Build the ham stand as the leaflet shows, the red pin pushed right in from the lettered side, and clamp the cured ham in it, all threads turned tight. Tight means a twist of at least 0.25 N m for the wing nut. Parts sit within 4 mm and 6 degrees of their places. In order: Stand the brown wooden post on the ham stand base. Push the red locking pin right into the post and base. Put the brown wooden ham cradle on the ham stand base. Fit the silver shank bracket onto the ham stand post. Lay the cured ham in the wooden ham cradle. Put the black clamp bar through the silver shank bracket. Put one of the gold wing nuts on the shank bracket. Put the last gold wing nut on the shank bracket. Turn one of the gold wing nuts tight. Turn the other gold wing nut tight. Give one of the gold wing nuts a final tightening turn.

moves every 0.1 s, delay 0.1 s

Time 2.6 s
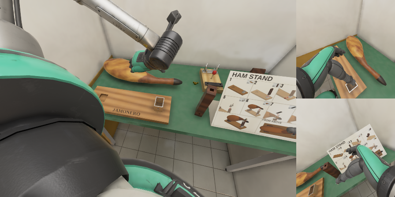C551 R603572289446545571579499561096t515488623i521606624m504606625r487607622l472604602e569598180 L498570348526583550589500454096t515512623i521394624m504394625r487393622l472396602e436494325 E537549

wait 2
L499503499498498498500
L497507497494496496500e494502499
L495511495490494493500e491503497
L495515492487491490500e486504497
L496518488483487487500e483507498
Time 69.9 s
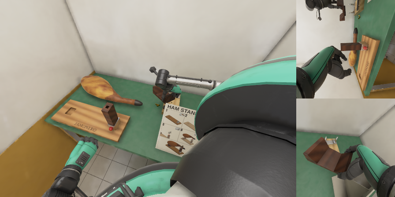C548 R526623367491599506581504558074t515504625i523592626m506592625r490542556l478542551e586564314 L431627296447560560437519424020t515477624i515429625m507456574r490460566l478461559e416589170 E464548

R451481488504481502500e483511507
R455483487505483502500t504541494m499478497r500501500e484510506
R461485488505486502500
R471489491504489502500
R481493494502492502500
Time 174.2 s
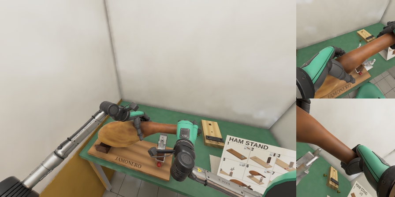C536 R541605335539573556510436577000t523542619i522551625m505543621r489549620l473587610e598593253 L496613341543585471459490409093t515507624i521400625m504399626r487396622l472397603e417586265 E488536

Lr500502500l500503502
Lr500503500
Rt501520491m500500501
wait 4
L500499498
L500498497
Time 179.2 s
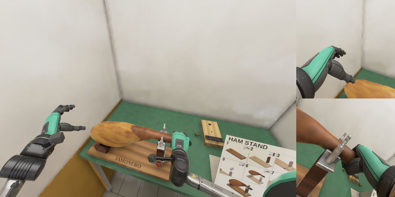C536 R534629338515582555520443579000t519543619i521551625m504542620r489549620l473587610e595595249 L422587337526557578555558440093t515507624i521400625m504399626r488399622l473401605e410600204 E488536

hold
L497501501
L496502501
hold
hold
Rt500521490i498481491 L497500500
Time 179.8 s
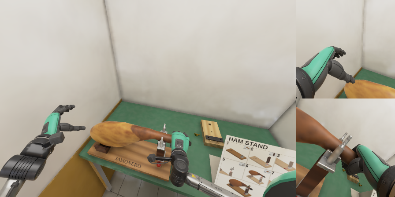C536 R534629338515582555520443579000t519544619i521551625m504542620r489549620l473587610e595596249 L421588337526557578555558440093t515507624i521400625m504399626r488399622l473401605e410600204 E488536

hold
R494498499
R493498499
R491498500
R490498500
R488499500
R488499500
R489499500
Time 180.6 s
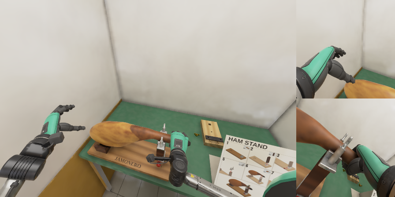C536 R532629339515582555520443579000t519544618i520552625m504542620r489549620l473587610e593597249 L421587337526557578555558440093t515507624i521400625m504399626r488399622l473401605e410600205 E488536

hold
hold
hold
hold
R498497499500500500500
hold
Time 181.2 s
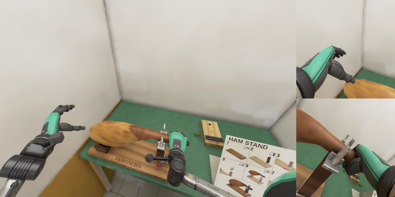C536 R531629339515582555520443579000t519544618i520552625m504542620r489549620l473587610e593597249 L421588337526557578555558440093t515507624i521400625m504399626r488399622l473401605e410600204 E488536

hold
hold
hold
R499497499500500500500
hold
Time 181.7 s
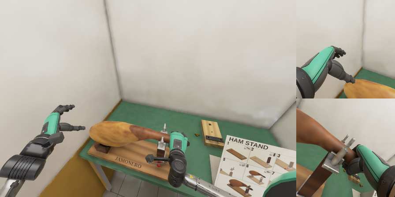C536 R532629338515581556521442579000t519544618i520552625m504542620r489549620l473587610e593597249 L421588337526557578555558440093t515507624i521400625m504399626r488399622l473401605e410600204 E488536

Rt500520490i500481491
Ri499481491
R500497499500500500500t499519490
hold
R499497498t499518490i498482491
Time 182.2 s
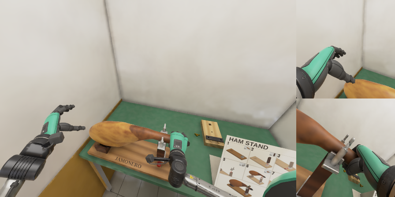C536 R532629339514581557521441578000t519544618i522551625m504542620r489549620l473587610e594597248 L421588337526557578555558440093t515507624i521400625m504399626r488399622l473401605e410600204 E488536

R499497498i498483492
hold
R500499499t499508495i499493497l500501500
Rt500497499i502503501l500501500
R500499499t500496499i502504501m500501500r500501500
Rt500496499i501505501m499502500r500502500l500501500
Rt500497500m499503500r500503500l500502499
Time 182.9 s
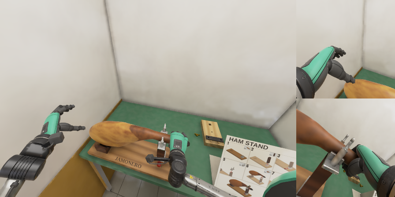C536 R532629339514581557521441578000t519540617i522555626m504542620r488549620l472588610e594597249 L421588337526557578555558440093t515507624i521400625m504399626r488399622l473401605e411600204 E488536

Rt500497501i500503500m499505501r500505500l500503499
Rt498486505i500511500m498514503r499513502l500508497
Rt497479506i500516500m498524505r499517502l500512495
Rt498479505i499520500m499524504r499520502l499512494
Rt498479503i499517500m500521503r500519500l500508496
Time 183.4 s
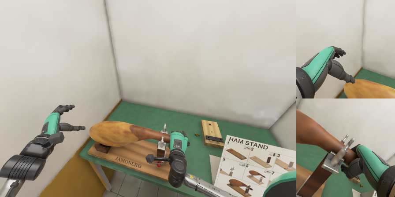C536 R532629339514581557521442578027t516523622i522569626m502561624r487565621l472598606e594597249 L421588337526557578555558440093t515507624i521400625m504399626r488399622l473401605e411600204 E488536

Rt499487502m500513501l501503498
Rt499494501m502511501l500503498
Rt500501500m502507500r500503500l500502499
Rt500504500r500502500
hold
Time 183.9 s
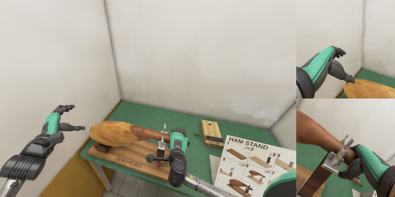C536 R532629339514581557521442578058t515509624i521582626m504581625r487582621l472604602e594597249 L421588337526557578555558440093t515507624i521400625m504399626r488399622l473401605e411600204 E488536

Rl500499501
Rl500498501
Rl500497502
hold
Rl500497502
R499499499l501497502
R497494496497500498500l501496502
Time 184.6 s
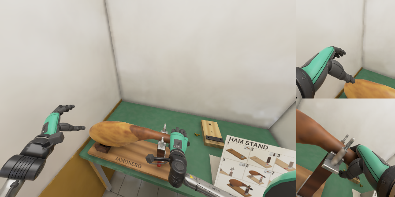C536 R532629338514581557521442578056t515511624i521582626m504582625r487583621l472600605e594597249 L421588337526557578555558440093t515507624i521400625m504399626r488399622l473401605e411600204 E488536

R495487491496500497500l500497502
R496478485497500498500l500497501
R499471479l500497501
R501466478499500499500l500497501
R500464481498500498500l500496502e503497500
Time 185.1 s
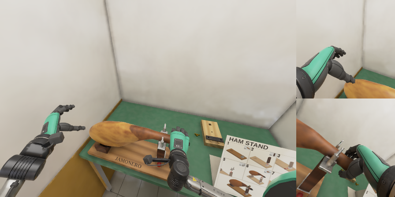C536 R531617330517583553519444581056t515511624i521582626m504582625r487583621l472594607e595596247 L421588337526557578555558440093t515507624i521400625m504399626r488399622l473401605e411600204 E488536

R496463498495503496500l500496502e485508514
R492463518493506494500l500496502e465518529
R490468537492507492500l500496501e453519542
R491474547491506492500l500496500e454511547
R498482551492503493500l500499500e468500543
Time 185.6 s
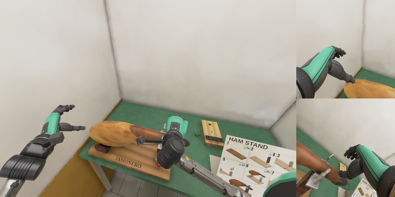C536 R529601340530586541521452585056t515511624i521582626m504582625r487583621l472587609e580602262 L421588337526557578555558440093t515507624i521400625m504399626r488399622l473401605e411600204 E488536

R507489551493499495500l500499500
R520504544493496495500l500498500
R530518535491496494500
R533527524492497493500
R529527515495499493500
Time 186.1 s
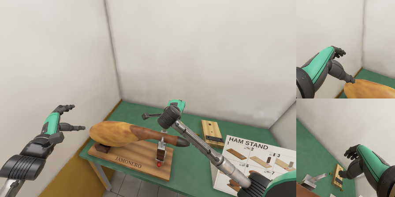C536 R539604360539588529513464592056t515511624i521582626m504582625r487583621l472585609e579598272 L421588337526557578555558440093t515507624i521400625m504399626r488399622l473401605e410600204 E488536

R521523508497500495500
R513516505499501496500
R507508502
R503503500500500499500
hold
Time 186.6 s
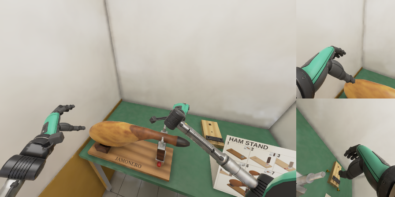C536 R545611362544586526512466593056t515511624i521582626m504582625r487583621l472585609e582597270 L421588337526557578555558440093t515507624i521400625m504399626r488399622l473401605e411600204 E488536

hold
hold
L500500500
hold
R501499500
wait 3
B501496498
B502485490
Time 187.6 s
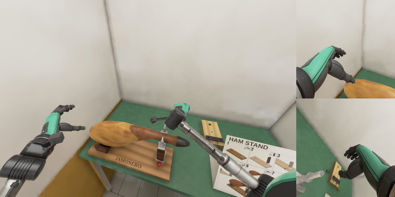C536 R546611362544586526512466593056t515511624i521582626m504582625r487583621l472585609e583597270 L421588337526557578555558440093t515507624i521400625m504399626r488399622l473401605e411600205 E488536

B504471481
B506460474
B506456472
B505460474
B504472482
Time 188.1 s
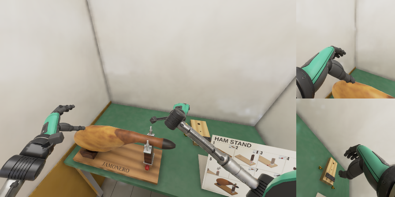C536 R545612362544586526512466593056t515511624i521582626m504582625r487583621l472585609e583597269 L421588337526557578555558439093t515507624i521400625m504399626r488399622l473401605e411600205 E488536

hold
hold
hold
hold
hold
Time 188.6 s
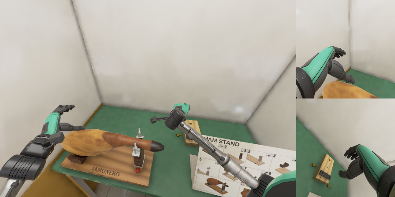C536 R546611363545586526511466593056t515511624i521582626m504582625r487583621l472585609e584597271 L422588337526557578555558440093t515507624i521400625m504399626r488399622l473401605e413600205 E488536

hold
hold
hold
hold
hold
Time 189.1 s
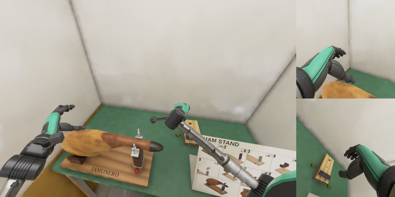C536 R546611362544586526512466593056t515511624i521582626m504582625r487583621l472585609e582597270 L421588337526557578555558440093t515507624i521400625m504399626r488399622l473401605e410600204 E488536

hold
Rt500499500i500501500m500499500
Rt500493501i498508501m500488495r500492498l500498500
Rt500485501i496516500m501468477r501471486l503481498
Rt500480499i495519498m502464458r502460466l506459482
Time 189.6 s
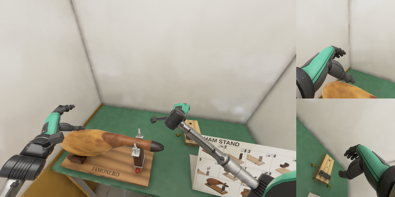C536 R546611362544586526512466593059t515507625i520588627m504574622r487578620l472583609e582597270 L421588337526557578555558440093t515507624i521400625m504399626r488399622l473401605e410600204 E488536

Rt500483498i496515497m502477457r503468453l506458461
Rm501492473r502485463l505476455
Ri499503499r501497482l502494471
Rm500500497l500501488
Rt500503501i500499500r500501496l500501496
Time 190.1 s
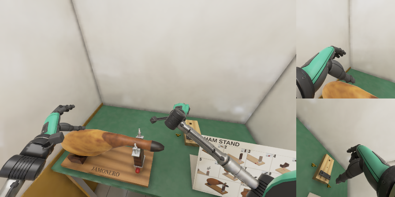C536 R546611362544586526512466593072t515488623i515606624m506543575r490539570l479538563e582597270 L421588337526557578555558440093t515507624i521400625m504399626r488399622l473401605e411600204 E488536

R501504501499500499500t500510502i500494502r500501496
R503512503497501497500t500516501i500489501
R506524507494501494500i500485501
R510536510491502490500t500509499i500488500
R512545512488502488500t500510500i500489500
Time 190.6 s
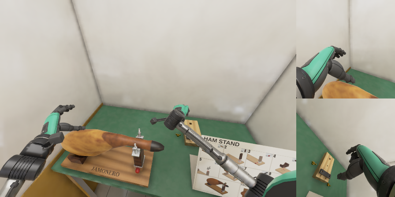C536 R548618364550584520511471595049t515503624i515591625m506544574r490540566l479539560e580597272 L421588337526557578555558440093t515507624i521400625m504399626r488399622l473401605e411600205 E488536

R513550514487503487500i500488500
R514552514487503487500t500507500i500495500
R514552513487502487500t500504500i500495500
R516549511488502488500t500503500
R518546509490502490500i500495500
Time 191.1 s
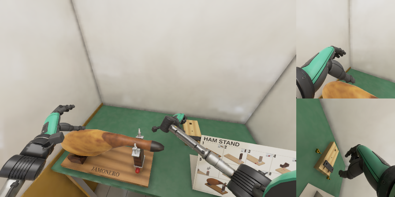C536 R556644370569572498512491599034t515513624i515580625m506544574r490540566l479539560e568597280 L421588337526557578555558440093t515507624i521400625m504399626r488399622l473401605e411600204 E488536

R521541506493501493500t501514498i501485498m500500497r500500497l500500498
R522535503495500495500t500502500i500497500m500500499r500500499l500500499
R521526500t500498500i499504500m500500501r500500501
R517517499m500500502r500500501l500500501
R511510498r500500501
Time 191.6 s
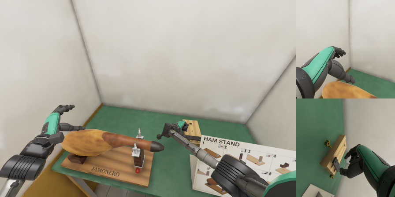C536 R567661372576564489514500599027t515517624i515576625m506544574r490540566l479539559e563596283 L421588337526557578555558440093t515507624i521400625m504399626r488399622l473401605e411600204 E488536

R504504499500500500500
hold
hold
R501500500
R505503500
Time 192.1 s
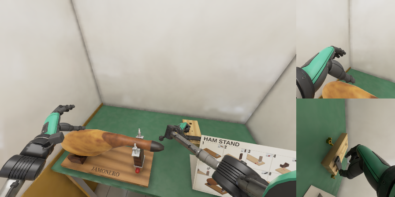C536 R569663372576564489514500599031t515515624i515578625m506544574r490540566l479539560e563596283 L421588337526557578555558440093t515507624i521400625m504399626r488399622l473401605e411600204 E488536

R510506499
R514509499
R515510499
R515511500
R515511499
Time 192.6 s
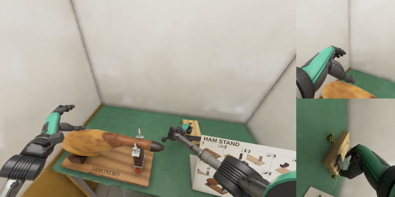C536 R575667372576564489514500599031t515515624i515578625m506544574r490540566l479539560e564596283 L421588337526557578555558440093t515507624i521400625m504399626r488399622l473401605e411600204 E488536

R514509499501501500500
R511507499
R506504500
hold
R500500500
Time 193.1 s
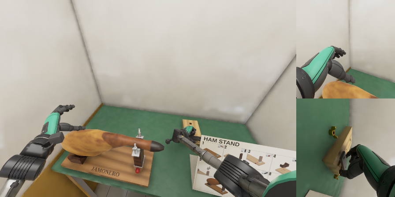C536 R580671371576564489515500599031t515515624i515578625m506544574r490540566l479539560e564596283 L421588337526557578555558440093t515507624i521400625m504399626r488399622l473401605e411600204 E488536

hold
Rt500504500i500497500
Rt500506500i500495500
hold
Rt500504500i500495500
Rt500504500i500495500
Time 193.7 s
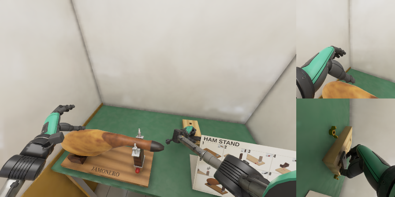C536 R580671371576564489514500599023t515521624i515574625m506544574r490540566l479539560e564596283 L421588337526557578555558440093t515507624i521400625m504399626r488399622l473401605e411600204 E488536

hold
Rt500504500i500495500
Rt500504500i500495500
Rt500504500
Rt500499500i500499500
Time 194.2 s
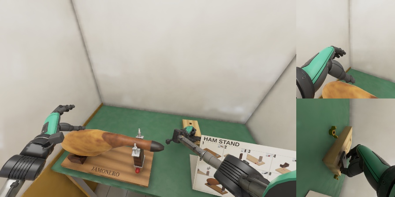C536 R580671371576564489514500599016t515525624i515568626m506544574r490540566l479539560e564596283 L421588337526557578555558440093t515507624i521400625m504399626r488399622l473401605e411600204 E488536

Rt501509498i502490498m500500499r500500499l500500499
Rt502518495i503481494m500500497r500500497l501500497
Rt502525492i504475491
Rm500500497r500500497
Rt502525492i503476491m500500497r500500497l501500498
Rm500500497l500500498
Rm500500497r500500497l500500498
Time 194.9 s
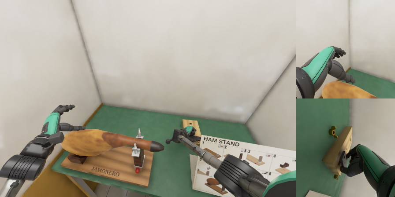C536 R580671371576564489515499599013t515527624i515566625m506544570r490540562l479539556e564596283 L421588337526557578555558440093t515507624i521400625m504399626r488399622l473401605e411600204 E488536

R500498500m500500497r500500497l500500498
R500491500
R500482501m500500497r500501497l500501498
R499473502499499500500e519498496
R497466503499498499500m500500497l500501498e520496498
